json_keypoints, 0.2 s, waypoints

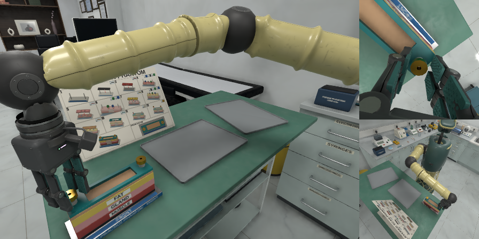R 748 276 133, 1 0 -100, -25 97 0, 34. Camera 404 385 431, 48 -75 -44, -85 -53 -2
{"arm": {"points": [747.2, 276.2, 252.9, 755.0, 250.4, 132.9, 741.6, 302.5, 132.9]}}

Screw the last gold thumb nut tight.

{"arm": {"points": [746.6, 276.7, 252.0, 764.2, 255.0, 132.2, 731.3, 297.6, 131.7]}}
